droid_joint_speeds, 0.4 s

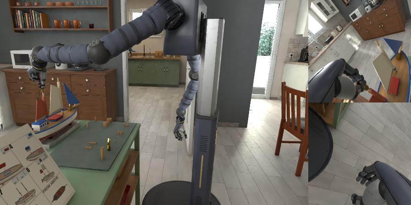R joints -14 9 -1 36 -1 -19 2, 88 -339 576, -56 -15 -81, 83 -6 -56, 31, tips 15 24 124, 21 70 125, 4 70 125, -12 70 122, -28 73 110. L joints 48 42 -39 59 82 -48 -36, 693 349 1064, 15 -12 -98, -86 47 -19, 0, tips 15 -43 123, 23 -50 125, 6 -53 125, -10 -43 56, -22 -41 51. Torso joints 909. Base. Camera -230 1140 1286, 34 -90 -27, -93 -36 1

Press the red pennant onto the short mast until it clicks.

[0.00, 0.00, 0.00, 0.00, 0.00, 0.00, 0.00, 0.68, 0.000, 0.000, 0.000, 0.000, 0.000, 0.000, 0.000, 0.000, 0.000, 0.000, 0.000, 0.000, 0.000, 0.000, 0.000, -0.02, -0.03, 0.01, -0.05, 0.01, 0.03, -0.06, 1.00, 0.000, 0.000, 0.000, 0.000, 0.000, 0.000, 0.000, 0.000, 0.000, 0.000, 0.000, 0.000, 0.000, 0.000, 0.000, 0.000, 0.000, 0.000, 0.000]
